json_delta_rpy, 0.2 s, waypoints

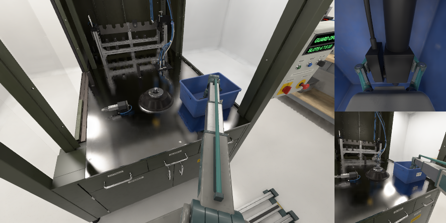R 784 -480 28, 0 0 -100, -100 -3 0, 82. Camera 34 142 801, 68 -24 -69, -33 -94 0

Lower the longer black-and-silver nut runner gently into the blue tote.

{"arm": {"position": {"x": -0.5, "y": 0.2, "z": -1.2}, "rotation": {"roll": -0.1, "pitch": -0.1, "yaw": 0.5}, "grip": 0.72}}
